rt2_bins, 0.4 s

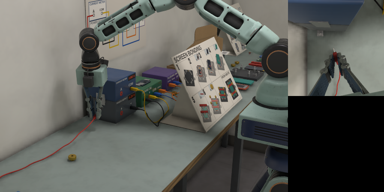R 627 171 73, 5 -14 -99, -95 -30 -1, 11. Base. Camera -245 1341 659, 47 -82 -34, -87 -50 0

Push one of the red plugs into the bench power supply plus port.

0 90 110 138 128 128 216 255 128 128 128
